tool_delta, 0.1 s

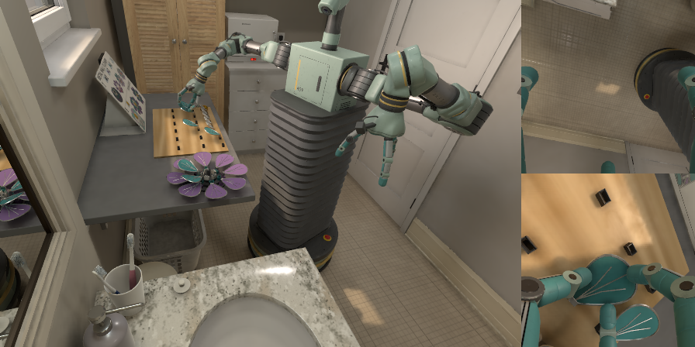R -327 576 1358, -44 89 -14, -69 -24 68, 42, tips 0 -27 146, 27 14 146, -26 15 146. L 320 369 608, 0 100 0, -89 0 46, 142, tips 0 82 147, 71 -41 147, -71 -41 147. Base. Camera 645, 5 58 81, 100 -9 0

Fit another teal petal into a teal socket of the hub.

R508505482500501500485t500509497i485493495m514492494 L500500500500500500500 B500500500
